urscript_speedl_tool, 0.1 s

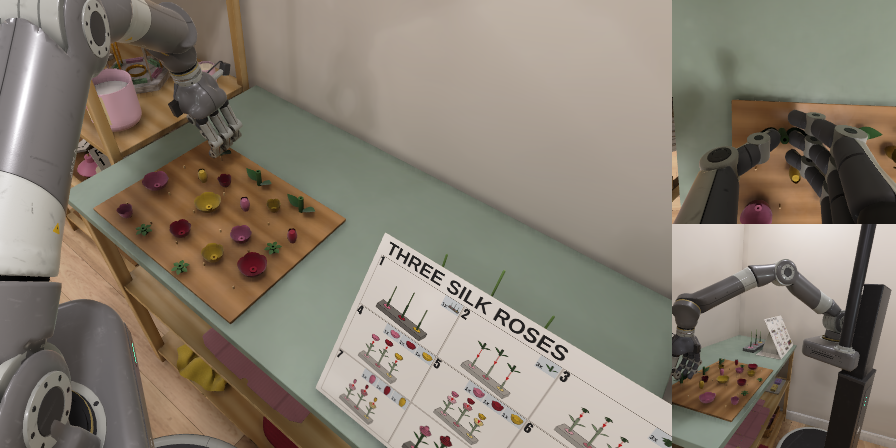R -255 691 884, 16 98 11, 77 -5 -64, 9, tips 0 -17 175, 30 14 178, 0 16 178, -30 14 178. Camera 764, 2 74 67, 100 -3 0

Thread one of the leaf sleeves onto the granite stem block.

speedl(in_tool([0.021, 0.127, -0.119, 0.00, 0.00, 0.00]), a=5)
rq_move(255)
set_thumb([0.000, 0.000, 0.000])
set_index([0.000, 0.000, 0.000])
set_middle([0.000, 0.000, 0.000])
set_ring([0.000, 0.000, 0.000])
